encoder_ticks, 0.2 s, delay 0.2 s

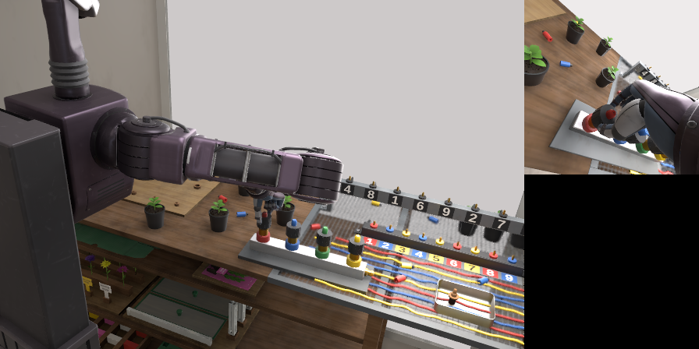R joints 83 67 -112 131 28 -62 85, 424 -212 117, 0 0 -100, 100 -1 0, 19, tips 13 18 104, 13 61 105, 6 37 53, -9 35 47, -18 35 43. Torso joints 762. Base. Camera -481 -747 773, 76 46 -45, 54 -84 5
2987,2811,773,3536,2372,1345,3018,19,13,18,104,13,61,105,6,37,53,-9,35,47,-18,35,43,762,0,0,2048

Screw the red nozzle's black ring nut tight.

3129,2613,586,3521,2468,1107,3511,4,17,32,101,15,46,102,6,37,53,-9,36,47,-18,35,43,766,0,0,2048
